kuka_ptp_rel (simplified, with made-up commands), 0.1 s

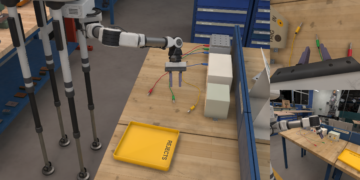R joints 60 105 -104 101 -109 91 120, 768 -226 73, 11 -56 -82, -98 -20 0, 36. Torso joints 646. Base. Camera 845 -1646 971, -17 82 -55, 98 20 -1

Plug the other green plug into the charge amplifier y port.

PTP_REL {A1 0.71, A2 -0.18, A3 -0.33, A4 0.11, A5 -0.43, A6 -0.58, A7 -0.33}
